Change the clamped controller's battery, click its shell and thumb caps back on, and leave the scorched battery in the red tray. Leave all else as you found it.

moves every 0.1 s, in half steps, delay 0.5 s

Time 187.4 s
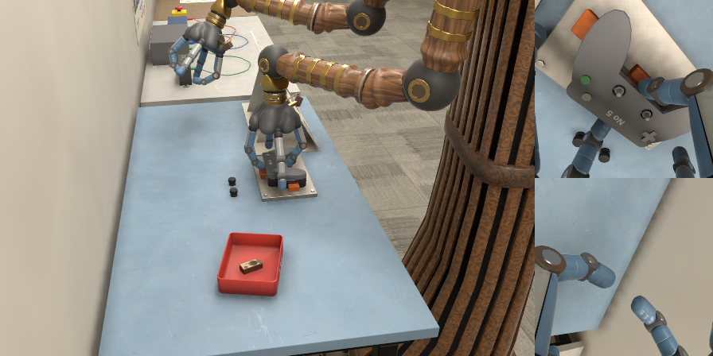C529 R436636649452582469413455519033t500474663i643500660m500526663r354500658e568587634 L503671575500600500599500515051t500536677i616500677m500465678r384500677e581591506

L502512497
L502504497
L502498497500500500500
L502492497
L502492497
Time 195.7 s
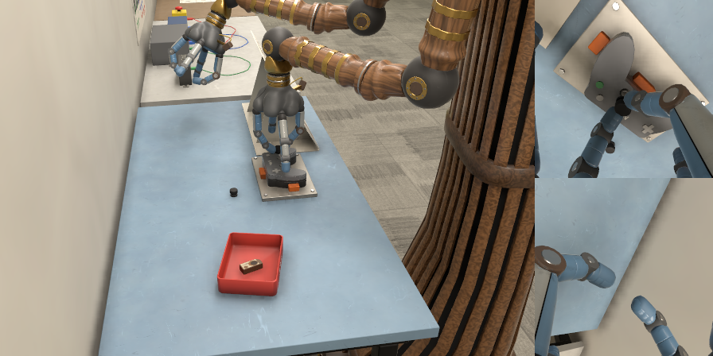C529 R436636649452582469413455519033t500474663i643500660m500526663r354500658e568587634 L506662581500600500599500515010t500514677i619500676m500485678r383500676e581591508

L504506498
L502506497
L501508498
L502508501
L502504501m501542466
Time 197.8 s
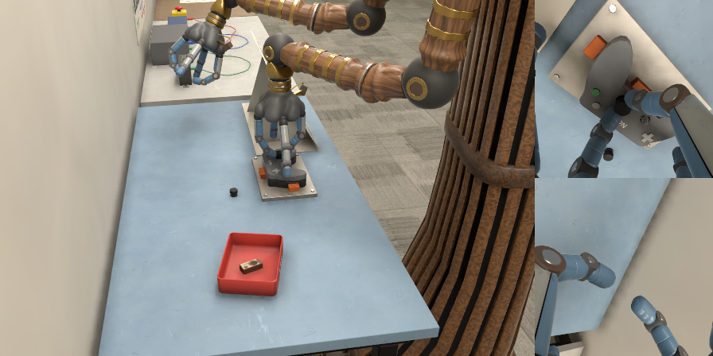C529 R436636649452582469413455519033t500474663i643500660m500526663r354500658e568587634 L506666581500600500599500515013t500515678i616500677m500483679r384500677e581591508

Lt500501500m500499500
Lt500501500
Lt500502499m500499499
Lt500502499m500499499
Lt500506500i505500497m500496499r494500498
Lt500509500i516500491m501492499r483500491
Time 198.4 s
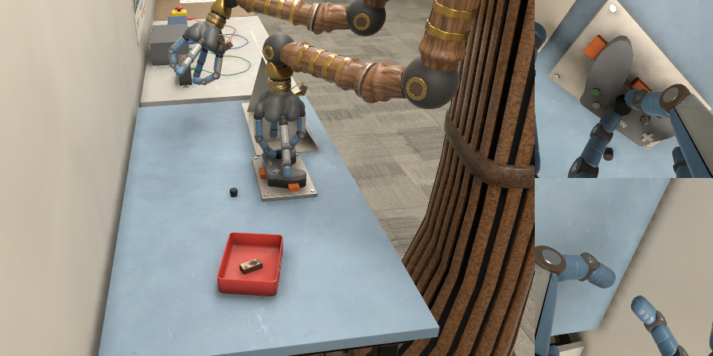C529 R436636649452582469413455519033t500474663i643500660m500526663r354500658e568587634 L506666581500600500599500515014t500516678i616500677m499482679r384500677e581591508

Lt500508501i517500491m501493500r480500488
Li516500490r479500486
L502496497i514500490r486500490
L502488497i512500490r490500492
L501476498i509500493
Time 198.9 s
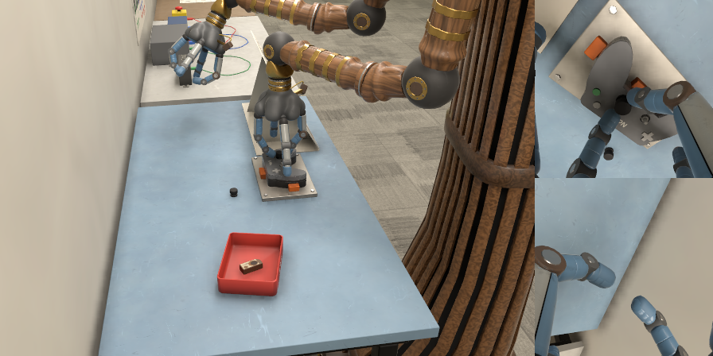C529 R436636649452582469413455519033t500474663i643500660m500526663r354500658e568587634 L506665582500600500599500515021t500520678i617500676m499479679r383500676e581591508

L498460496i505500496r497500497
L491452489
L474468471i501500499r499500499
L456492456
L442516443
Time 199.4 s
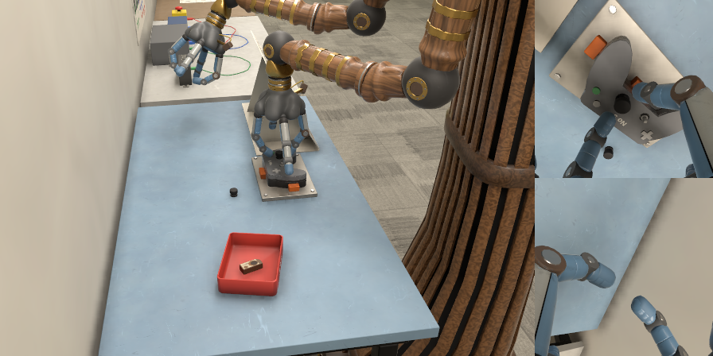C529 R436636649452582469413455519033t500474663i643500660m500526663r354500658e568587634 L506664581500600500599500515036t500528679i640500662m500472679r358500661e581591508

L435532436
L432540434
L434542435
L441538442
L452530450e479494519
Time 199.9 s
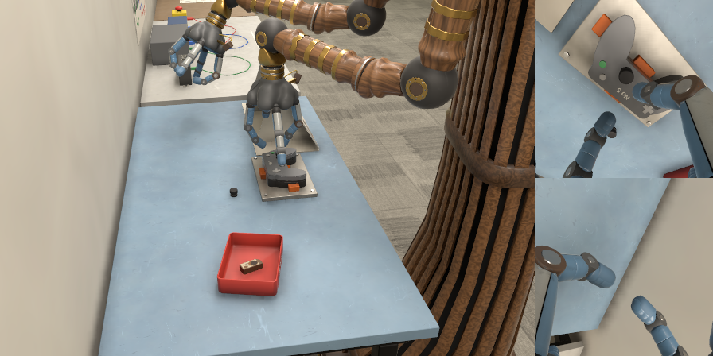C529 R436636649452582469413455519033t500474663i643500660m500526663r354500658e568587634 L500656576500600500599500515036t500528679i646500658m500472679r355500658e580591508

L467520464
L481510479
hold
L500498497
hold
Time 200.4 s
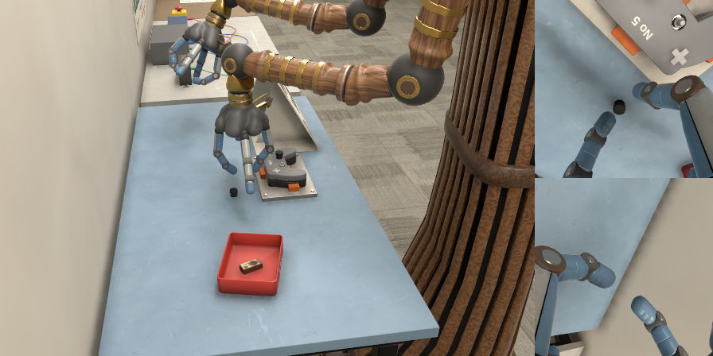C529 R436636649452582469413455519033t500474663i643500660m500526663r354500658e568587634 L481667559501600500599499515036t500528679i646500657m500472679r355500658e573589511

hold
L501508498
L501516498
L502526497
L502534497
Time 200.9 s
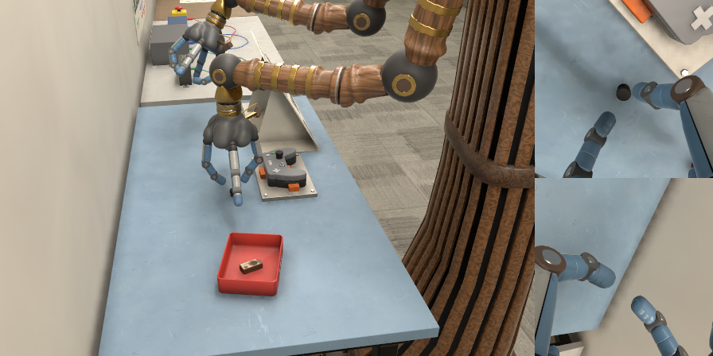C529 R436636649452582469413455519033t500474663i643500660m500526663r354500658e568587634 L476670554500600500599499515036t500528679i646500657m500472679r355500658e571589512

L501528498
L503518500
L504508498
hold
hold
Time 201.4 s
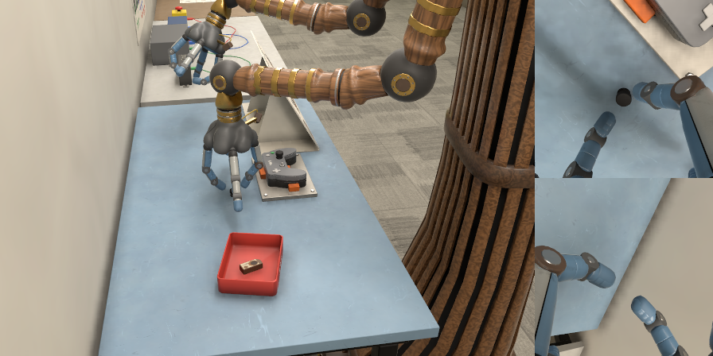C529 R436636649452582469413455519033t500474663i643500660m500526663r354500658e568587634 L476675554500600500599500515036t500528679i646500657m500472679r355500658e571589513

L501498498t500497500m500502500
Lt500495500m500505500
Lt500495500
Lt500495500m500505500
Lt500495500m500505500
Lt500495500m500505500
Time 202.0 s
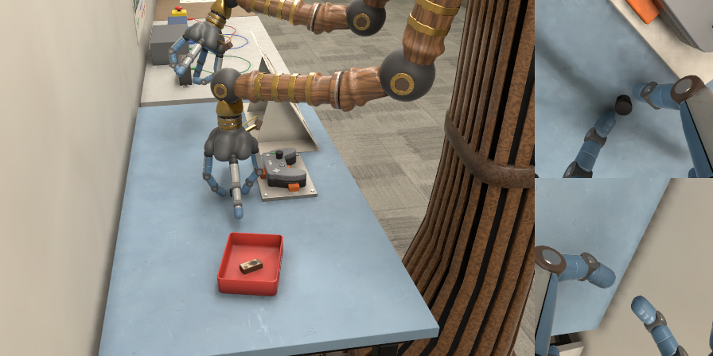C529 R436636649452582469413455519033t500474663i643500660m500526663r354500658e568587634 L476679554500600500599500515036t500528679i646500657m500472679r355500658e570588513

Lt500494500m500505500
Lt500494500m500505500
Lt500494497i499500501m500508496r500500501
Lt500484489i495500504m500525484r504500504
Lt500474480i492500506m500539470r508500506
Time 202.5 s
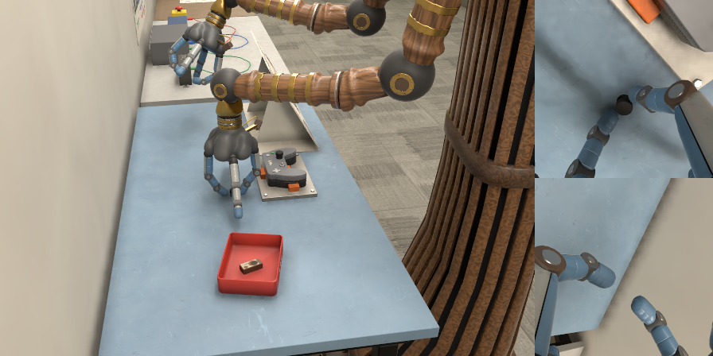C529 R436636649452582469413455519033t500474663i643500660m500526663r354500658e568587634 L476679554500600500599500515023t500521679i646500657m500478679r355500658e570588513

Lt500471478i492500506m500541466r508500506
L501496498t500472480i492500506m500540468r508500506
L501486498i492500506m499540469r508500506
L504472498t500474482i492500505r508500505
L510450503i492500505m497539470r508500505
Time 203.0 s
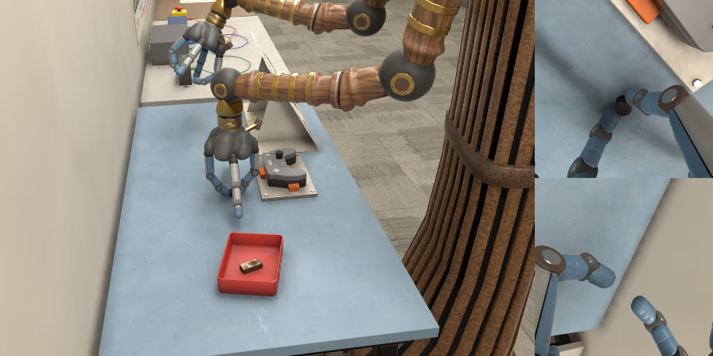C529 R436636649452582469413455519033t500474663i643500660m500526663r354500658e568587634 L476679554500600500599500515014t500516679i645500658m500482679r355500658e570588513

L519432508i492500505r508500505
L543434519i493500504r508500505
L568448532i493500504r509500505
L586470545i493500504r509500504
L594490548
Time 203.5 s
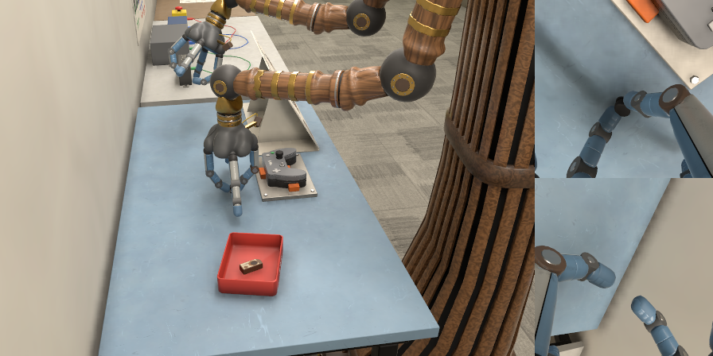C529 R436636649452582469413455519033t500474663i643500660m500526663r354500658e568587634 L476675554500600500599500515009t500513677i632500668m502484677r368500668e571589513

L587502543i494500503r504500502
L575508537
L554508524
L531504515
L515502506
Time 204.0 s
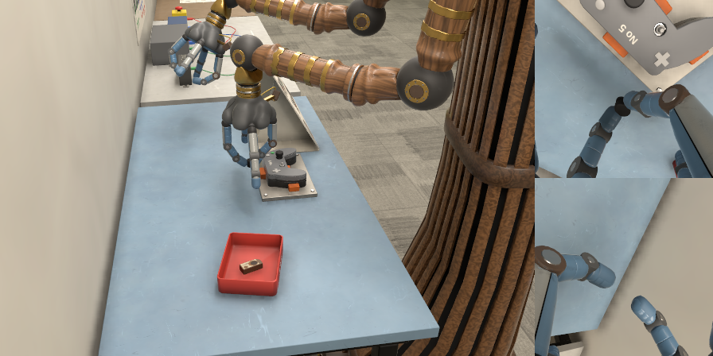C529 R436636649452582469413455519033t500474663i643500660m500526663r354500658e568587634 L490661561499600500599501515009t500513677i622500674m502484677r380500675e579591505

L507500500t501474481m496539469r501500500
hold
hold
L504504498
L504510498
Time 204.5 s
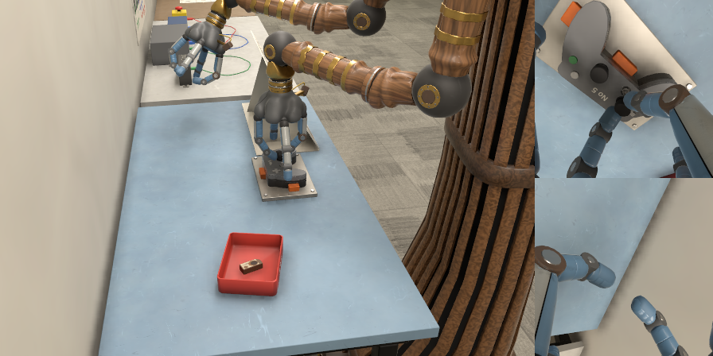C529 R436636649452582469413455519033t500474663i643500660m500526663r354500658e568587634 L507662571500600500599500515010t500514677i616500676m502484677r384500677e584592500

L504510498
L502508497
L502508497
L501506498
L503506500
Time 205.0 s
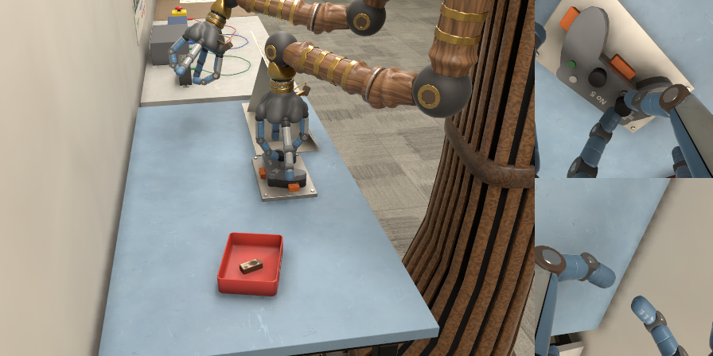C529 R436636649452582469413455519033t500474663i643500660m500526663r354500658e568587634 L508662571500600500599500515012t500515677i616500676m501483678r385500677e584592499

L502504501
L502504497
L502506494
L504510495
L502512497
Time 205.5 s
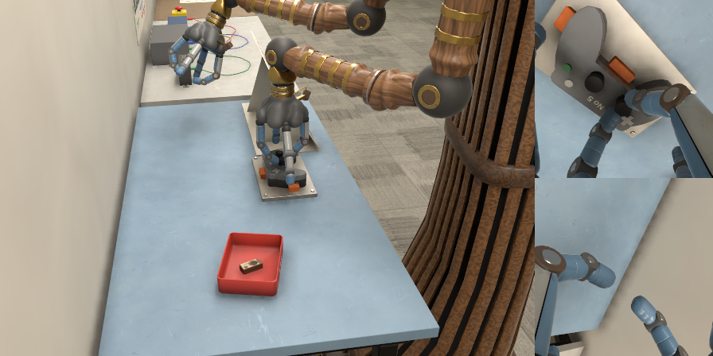C529 R436636649452582469413455519033t500474663i643500660m500526663r354500658e568587634 L508665570500600500599500515013t500515678i616500676m501483678r385500677e584592499

L502512497
hold
hold
L502502497
L502494497
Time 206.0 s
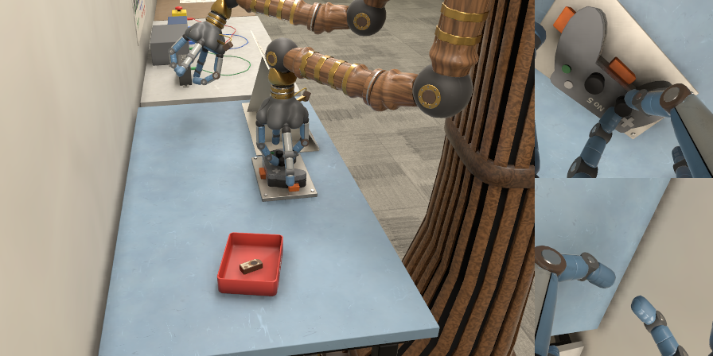C529 R436636649452582469413455519033t500474663i643500660m500526663r354500658e568587634 L508666571500600500599500515013t500515678i616500676m500483678r385500677e584592499

L502494497
L502494497
hold
hold
Lt501478486m497532477
Lt500492496m499512494
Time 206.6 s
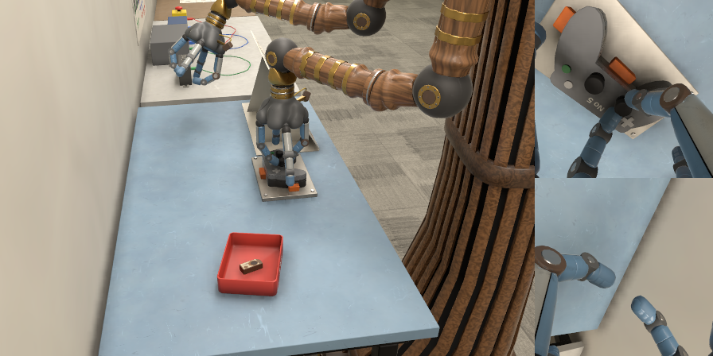C529 R436636649452582469412455519033t500474663i643500660m500526663r354500658e568588634 L508666571500600500599500515013t500515678i616500676m500483678r385500677e584592499

Lt500501500m500499500
Lt500501500
Lt500501499m500499499
Lt500502499m500499499
Lt500506499i507500497m499495499r493500497
Lt500513500i516500491m499487500r481500490
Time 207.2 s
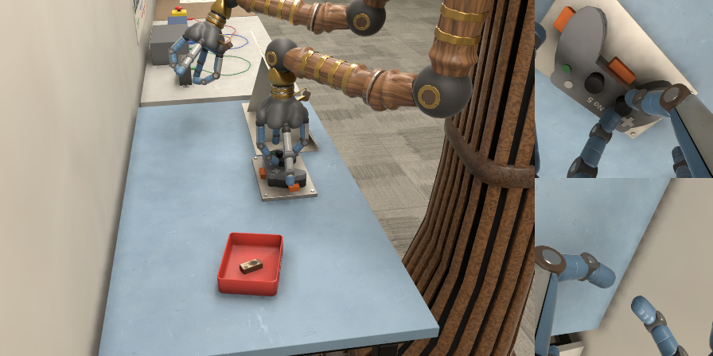C529 R436636649452582469413455519033t500474663i643500660m500526663r354500658e568587634 L508666571500600500599500515014t500516678i616500676m501482678r385500677e585592499

Lt500516501i517500490m499484501r480500489
Lt500516501i516500490m500484501r484500490
Li513500491r486500490
Li510500493r489500492
Li509500493r492500494
